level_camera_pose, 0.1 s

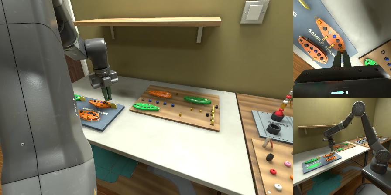R -194 348 569, 1 100 0, 82 0 57, 7. Base. Camera 421, -2 53 85, 100 3 0
R452587392501600500582500557007 B500500500

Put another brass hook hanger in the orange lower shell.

R443586386501600500598500519000
